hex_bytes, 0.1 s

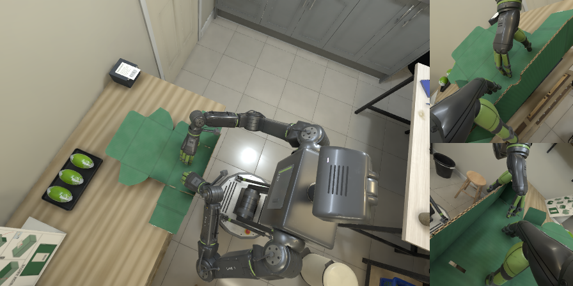R -29 1020 282, -2 100 -2, -30 -3 -95, 96, tips 15 -11 122, 21 106 124, 4 107 125, -13 107 122, -28 105 102. L -8 1004 134, 0 100 0, 79 1 -62, 96, tips 15 13 123, 21 -104 125, 4 -107 126, -13 -107 121, -28 -104 102. Base. Camera 1885, 8 94 32, 100 -9 0

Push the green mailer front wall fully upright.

80080080080080080015A8008008008008008008008008008008008008008008008067F68618018007EB0008067F47FE800800800800800800800800800800800800800800800
